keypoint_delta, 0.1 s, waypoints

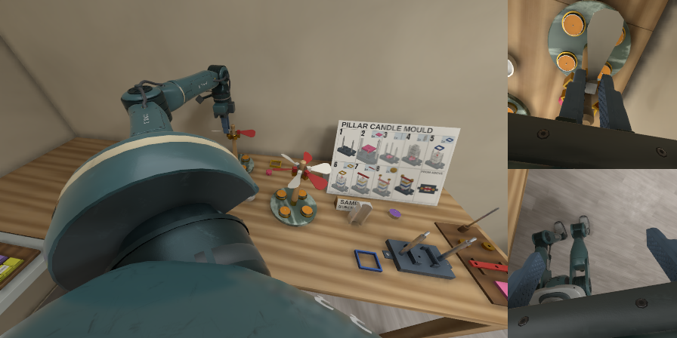R 480 60 -161, 0 100 0, 49 0 -87, 110. L -117 350 670, 4 100 -1, 11 0 99, 15. Base. Head 61 41. Camera 1356, 0 65 76, 100 0 0

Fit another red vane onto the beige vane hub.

L502497500495501495497501503 B500500500
